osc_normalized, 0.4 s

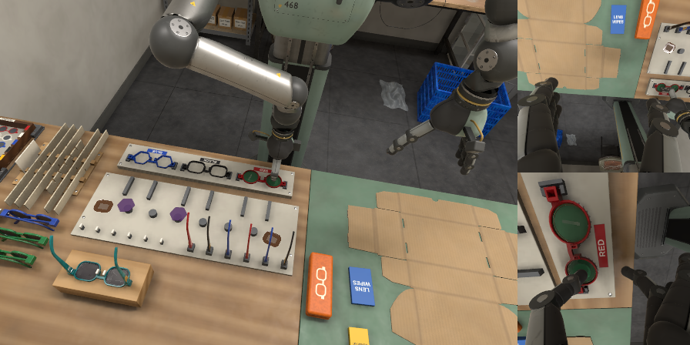R 352 -21 28, 4 0 -100, -100 2 -4, 50, tips 0 -34 143, 23 102 129, 0 34 147, -23 98 133. L 485 291 326, 0 0 -100, 0 -100 0, 126, tips 0 76 145, 23 -74 147, 0 -74 147, -23 -74 147. Base. Camera 991 -34 815, -61 -4 -79, -16 98 8

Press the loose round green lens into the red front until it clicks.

[0.026, -0.023, 0.183, 0.003, 0.002, -0.017, 0.16, 0.000, -0.002, 0.008, 0.000, 0.000, 0.000, 0.000, 0.000, 0.000, 0.000, 0.000, 0.000, 0.004, 0.002, -0.002, 0.000, 0.000, 0.000, -1.00, 0.000, 0.000, 0.000, 0.000, 0.000, 0.000, 0.000, 0.000, 0.000, 0.000, 0.000, 0.000, 0.000, 0.000, 0.000]
